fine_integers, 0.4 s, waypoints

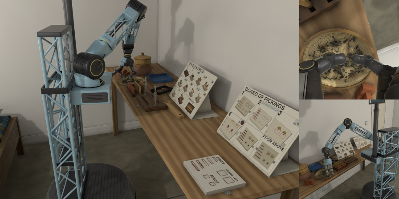R 276 681 843, -5 1 -100, -97 26 5, 11, tips 0 -18 158, 30 125 157, 0 16 160, -30 122 159. Base. Camera 249 -1472 1520, 9 92 -38, 100 -10 1
27568,68094,84283,18952,-24677,-558,1080,0,-1835,15818,3034,12456,15681,0,1576,15974,-3034,12217,15929,0,0,0

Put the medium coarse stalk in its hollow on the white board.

27262,67317,80395,18377,-25085,-537,571,0,-1628,15802,3034,12540,15697,0,1405,16005,-3034,12443,15707,-2,1,3
